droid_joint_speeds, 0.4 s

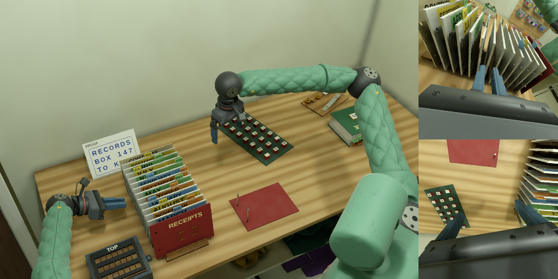R joints 107 45 -89 108 -75 98 -116, 720 -169 275, 0 0 -100, 0 100 0, 110. L joints 103 46 -122 80 -3 77 -94, 831 232 122, -35 -88 -33, -93 29 21, 15. Torso joints 539. Base. Camera -101 680 1388, 52 -49 -70, -68 -73 -1

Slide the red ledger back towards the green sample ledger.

[0.00, 0.00, 0.00, 0.00, 0.00, 0.00, 0.00, 0.00, -0.01, -0.03, -0.02, 0.11, 0.02, -0.13, -0.02, 0.87, 0.002, 0.000, 0.000, 0.000]
